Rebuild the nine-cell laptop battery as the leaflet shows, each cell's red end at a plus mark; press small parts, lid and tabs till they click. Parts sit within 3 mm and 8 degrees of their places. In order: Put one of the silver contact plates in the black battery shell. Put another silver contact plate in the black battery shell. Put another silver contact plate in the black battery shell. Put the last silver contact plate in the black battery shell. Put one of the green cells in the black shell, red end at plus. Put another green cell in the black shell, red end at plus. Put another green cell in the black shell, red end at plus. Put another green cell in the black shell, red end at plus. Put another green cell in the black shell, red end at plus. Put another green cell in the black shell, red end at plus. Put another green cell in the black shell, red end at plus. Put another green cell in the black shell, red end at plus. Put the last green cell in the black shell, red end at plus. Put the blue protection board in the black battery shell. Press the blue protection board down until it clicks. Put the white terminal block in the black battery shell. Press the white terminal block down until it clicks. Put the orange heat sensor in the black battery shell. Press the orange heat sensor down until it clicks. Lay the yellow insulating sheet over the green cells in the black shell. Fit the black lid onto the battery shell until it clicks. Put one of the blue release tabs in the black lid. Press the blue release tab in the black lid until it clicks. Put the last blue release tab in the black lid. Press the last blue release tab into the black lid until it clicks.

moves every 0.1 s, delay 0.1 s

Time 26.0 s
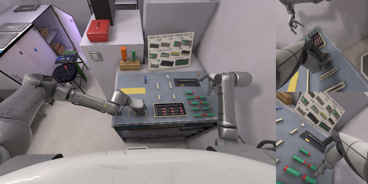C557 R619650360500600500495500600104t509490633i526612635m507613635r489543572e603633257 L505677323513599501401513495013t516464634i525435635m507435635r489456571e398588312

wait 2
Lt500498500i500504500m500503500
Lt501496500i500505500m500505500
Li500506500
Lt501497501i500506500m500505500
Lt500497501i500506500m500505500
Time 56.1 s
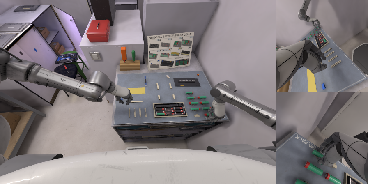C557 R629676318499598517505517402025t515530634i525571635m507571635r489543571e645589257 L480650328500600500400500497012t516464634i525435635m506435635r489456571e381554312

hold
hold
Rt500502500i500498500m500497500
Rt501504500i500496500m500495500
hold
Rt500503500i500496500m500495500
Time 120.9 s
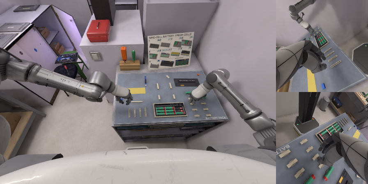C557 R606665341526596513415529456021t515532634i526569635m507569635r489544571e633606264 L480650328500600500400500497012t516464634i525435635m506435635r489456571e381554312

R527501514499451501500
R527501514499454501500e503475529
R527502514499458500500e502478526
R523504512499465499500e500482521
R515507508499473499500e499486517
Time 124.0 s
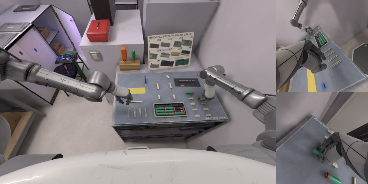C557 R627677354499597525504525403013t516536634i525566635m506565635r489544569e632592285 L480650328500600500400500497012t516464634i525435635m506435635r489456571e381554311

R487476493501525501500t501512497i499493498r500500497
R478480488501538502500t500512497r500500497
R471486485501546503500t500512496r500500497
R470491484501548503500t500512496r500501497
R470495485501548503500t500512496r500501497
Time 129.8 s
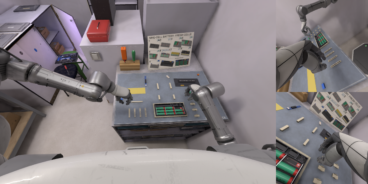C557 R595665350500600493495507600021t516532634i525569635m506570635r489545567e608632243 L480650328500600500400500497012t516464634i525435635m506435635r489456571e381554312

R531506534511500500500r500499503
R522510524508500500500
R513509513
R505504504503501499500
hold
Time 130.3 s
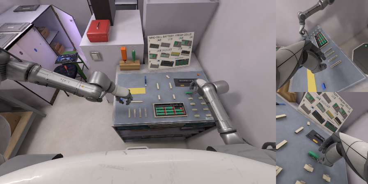C557 R608669365499600506495494600022t515532634i525569635m506570635r489544571e611629250 L480650328500600500400500497012t516464634i525435635m506435635r489456571e381554312

hold
R499499499500500500500
hold
R499501499t500498500i500502500m500502500
R494507499
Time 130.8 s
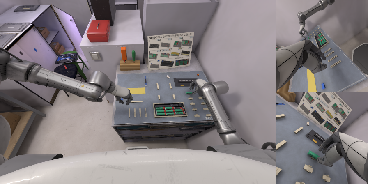C557 R608669365500600507495493600022t515532634i525569635m506570635r489544571e610630250 L480650328500600500400500497012t516464634i525435635m506435635r489456571e381554312

R490512499
R493513499
R497512500
R499509500
R500505499
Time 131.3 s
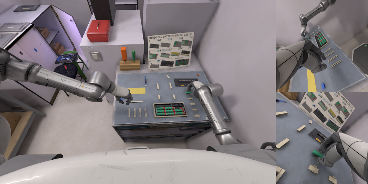C557 R605676366500600507495493600026t515530634i525571635m506572635r489544571e607632250 L480650328500600500400500497012t516464634i525435635m506435635r489456571e382554312

R500502499
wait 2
Ri500501500
Rt501503500i500497500m500497500
Rt501504500i500496500m500495500
hold
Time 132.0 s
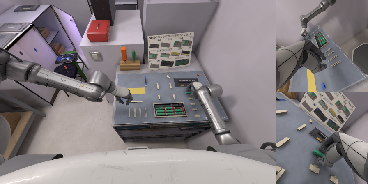C557 R606677366500600507495493600025t515530634i525571635m506571635r489544571e607632250 L480650328500600500400500497012t516464634i525435635m506435635r489456571e381554312

Rt500503500i500496500m500495500
Rt500503500i500496500m500495500
Ri500496500m500495500
Rt500498500i500498500m500501500
Rt500505499m500498499r500500499
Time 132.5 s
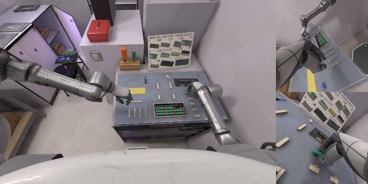C557 R606677366500600507495493600015t516534634i526565635m507565636r489544571e607632250 L480650328500600500400500497012t516464634i525435635m506435635r489456571e381554312

Rt501511497i499497498m500495497r500500497
Rt501515496i499495498m500493497
R497490497t501513496r500500497
R494476494499500499500t501513496i499494498m500493497r500500497
R484472483496500497500t501513496r500500497
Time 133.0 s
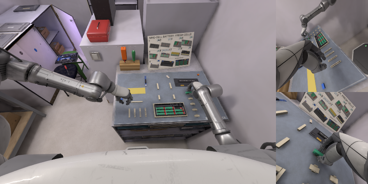C557 R605676365500600507495493600013t516535634i525565635m507565635r489544568e607632249 L480650328500600500400500497012t516464634i525435635m506435635r489456571e381554312

R471478468494500494500t501512496i499493498r500500497
R461487458492501493500t501512496r500501497
R458493454491501493500t501512496r500501497
R459499456492501493500t501513496i499494498r500501497
R463503460492500494500t501513496m499493497r500501497
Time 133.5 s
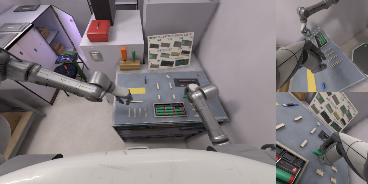C557 R590666348510599496496504600013t516535634i525564635m507564635r489545563e603635241 L480650328500600500400500497012t516464634i525435635m506435635r489456571e382554312

R471506468493500495500t501513496
R479510477495500496500t501513496r500501499
R488509486t501513496r500501499
R495504494t501513496
Rt501513496
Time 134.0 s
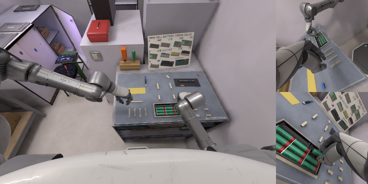C557 R577670333518598488497513599013t516535634i525564635m507564635r489546560e595638234 L480650328500600500400500497012t516464634i525435635m506435635r489456571e382554312

R500499499499500500500t501513496
Rt501513496
Rt501513496
R500502499t501513496
R501507499t501513496
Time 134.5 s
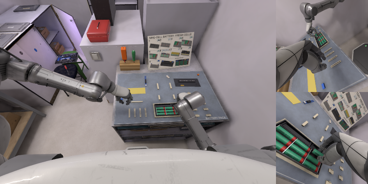C557 R577670333518597487497514599013t516535634i525564635m507564635r489546560e595638234 L480650328500600500400500497012t516464634i525435635m506435635r489456571e382554312

R501508499t501513496
R500506499t501513496
R498503499t501513496
R497500499t501513496
R497499499501500502500t501513496
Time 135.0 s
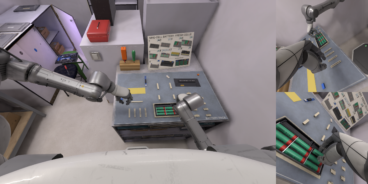C557 R577674333518597486497514599013t516535634i525564635m507564635r489546560e595638233 L480650328500600500400500497012t516464634i525435635m506435635r489456571e382554312

R498499499500500503500t501513496
R500499499500500506500t501513496
R502499499500500509500t501513496
R503500499500500511500t500513496
R503501499499500511500t500513496
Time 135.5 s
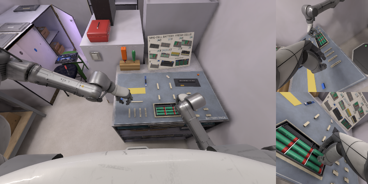C557 R576674333510599486496514599013t516535634i525564635m507564635r489546560e595638232 L480650328500600500400500497012t516464634i525435635m506435635r489456571e382554312

R502501499t500513496
R501501499t500513496
R500501499501500499500t500513496
Rt500513496
Rt500513496
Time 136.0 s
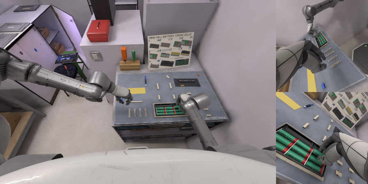C557 R577675333501599486495514599013t516535634i525564635m507564635r489546560e597637231 L480650328500600500400500497012t516464634i525435635m506435635r489456571e382554312

Rt500513496
Rt500513496
Rt500513496 Li500499500
Rt500513496 Lt499507502i500490503m500505496
Rt500513496m500494498 Lt496522503i498474504m499517481
Rt500513496 Lt494536501i495463501m499520461
Rt500513496 Lt494538497i492464496m500511457
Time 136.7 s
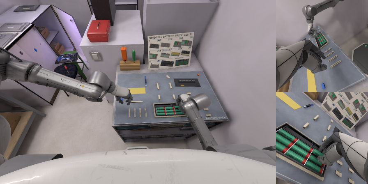C557 R577675333501599486495514599013t516535634i525564635m507564635r489546560e597637231 L480650328500600500400500497021t515471636i525424639m506442629r489456571e382554312

Rt500513496 Lt496527496i494477495m501501466
Rt500513496 Li495489497m501498483
Rt500513496
Rt500513496
Rt500509498i500497499m499496499 Lt501496501i500502501
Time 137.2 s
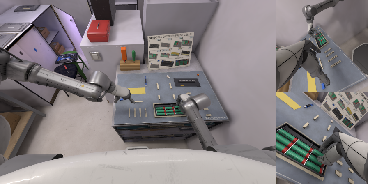C557 R577675333501599486495514599013t516535634i525564635m507564635r489546560e597637231 L480650328500600500400500497072t509510633i516389635m507453581r489456571e382554312

Rt500502500i500499500m500499500 Lt501492501i500506501
Rt500499500i500501500m500501500 Lt502489501i500509501
Lt502489500i500510500
Rt500499500i500502500m500502500 Lt502491500i500510500
Rt500498500i500502500m500503501 Lt502491496i500510496
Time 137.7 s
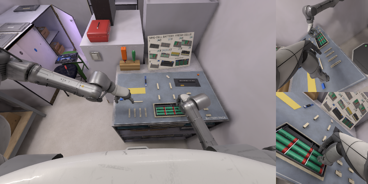C557 R577675333501599486495514599014t516535634i525565635m507564634r489546560e597637231 L480650328500600500400500497056t510499634i516399636m507453581r489456571e382554312

Ri500502500m500504501 Lt502491493i500510493
Lt503490490i500510490
Rm501504501 Lt502490491i500509491
Lt502490494i500510494
Rm501504501 Lt502491498i501510498
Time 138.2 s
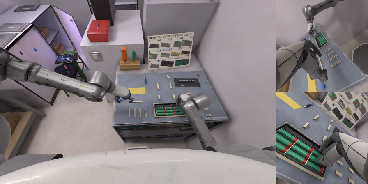C557 R577675333501599486495514599018t516533634i525567635m507566634r489546560e597637231 L480650328500600500400500497032t514483625i516416626m507453581r489456571e382554312

Rr500499501 Li501510500
Rm500503501 Li501505500
Lt501497500i501504500
Lt500496500i500502500
Lt501496500
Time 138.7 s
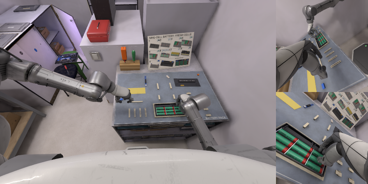C557 R577675333501599486495514599018t516533634i525567635m507567635r489546561e597637231 L480650328500600500400500497018t516474623i518427624m507453581r489456571e382554312

Lt500498499i500502499
Lt500499500i500501500
R501495500m499503501 L500498500t500499500
R503480503 L500495502t500498500
R508464509501500500500i500501500r500499503 L500492504
